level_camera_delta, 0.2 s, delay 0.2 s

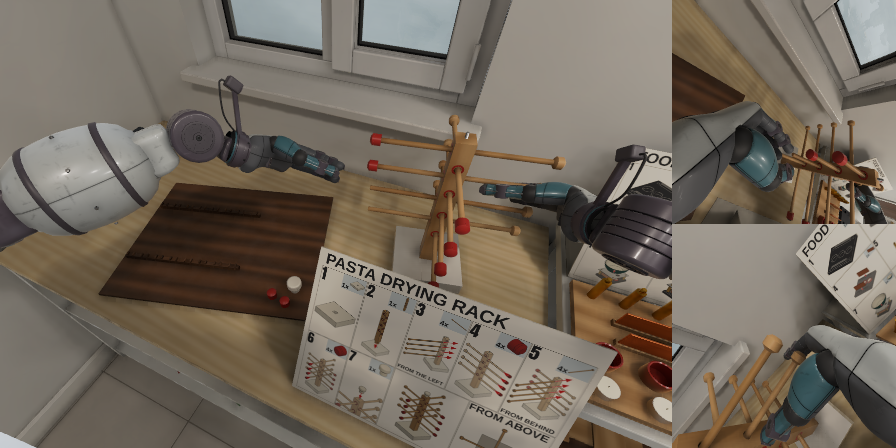R 333 432 478, -64 38 67, 76 45 47, 119, tips 22 -13 152, 30 124 155, 6 130 154. L -9 409 512, 93 22 -29, -9 -62 -78, 17, tips 22 -39 152, 35 -76 156, 9 -76 155. Base. Head 17 48. Camera 686, 0 74 67, 100 0 0

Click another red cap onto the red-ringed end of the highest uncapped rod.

R491528501500500500500t500500500i500504498m500499501 L457528464530521539507t500503501i499497499m500496499 B500500500
